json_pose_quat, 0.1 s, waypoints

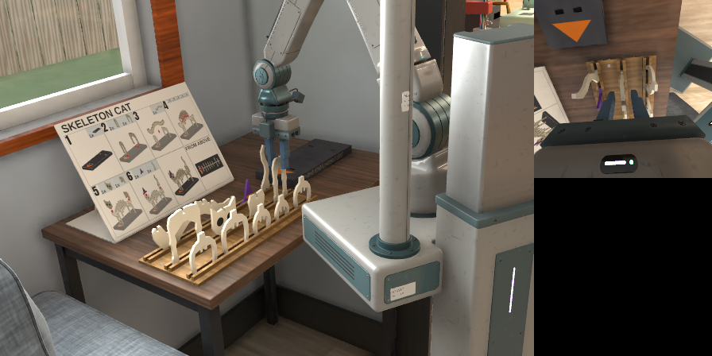R 420 163 872, -1 0 -100, -87 -50 1, 28. Base. Camera -898 685 1430, 86 -32 -39, -37 -93 -7
{"arm": {"position": [0.420, 0.163, 0.872], "rotation": [0.003, 0.866, -0.500, -0.005], "gripper": 0.028}, "base": [0.000, 0.000, 0.000]}

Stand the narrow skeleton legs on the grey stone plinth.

{"arm": {"rotation": [0.000, 0.870, -0.494, -0.005], "gripper": 0.000}, "base": [0.001, 0.000, 0.000]}
